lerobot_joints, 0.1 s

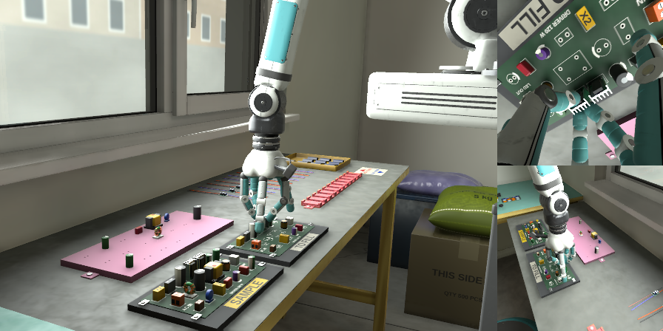R joints -25 46 123 -1 11 8, 424 167 33, 0 0 -100, 96 29 0, 10, tips 0 -14 146, 89 -29 145, 8 10 146, -8 10 146, -89 -29 145. Torso joints 763. Camera -272 999 348, 66 -73 -18, -74 -67 3
{"j1.pos": -24.6, "j2.pos": 46.1, "j3.pos": 122.5, "j4.pos": -0.6, "j5.pos": 11.3, "j6.pos": 8.4, "grip.pos": 6, "thumb_x.pos": 0.0, "thumb_y.pos": -13.7, "thumb_z.pos": 145.6, "index_x.pos": 89.1, "index_y.pos": -28.9, "index_z.pos": 145.4, "middle_x.pos": 7.8, "middle_y.pos": 10.2, "middle_z.pos": 146.2, "ring_x.pos": -7.5, "ring_y.pos": 10.1, "ring_z.pos": 145.9, "little_x.pos": -89.1, "little_y.pos": -29.0, "little_z.pos": 145.4, "t1.pos": 762.5}

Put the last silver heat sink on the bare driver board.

{"j1.pos": -24.5, "j2.pos": 45.7, "j3.pos": 122.7, "j4.pos": -0.6, "j5.pos": 11.6, "j6.pos": 8.4, "grip.pos": 0, "thumb_x.pos": 0.0, "thumb_y.pos": -1.7, "thumb_z.pos": 138.6, "index_x.pos": 88.8, "index_y.pos": -28.7, "index_z.pos": 145.6, "middle_x.pos": 4.5, "middle_y.pos": 0.4, "middle_z.pos": 141.1, "ring_x.pos": -4.5, "ring_y.pos": 0.3, "ring_z.pos": 140.8, "little_x.pos": -88.8, "little_y.pos": -28.8, "little_z.pos": 145.6, "t1.pos": 762.4}
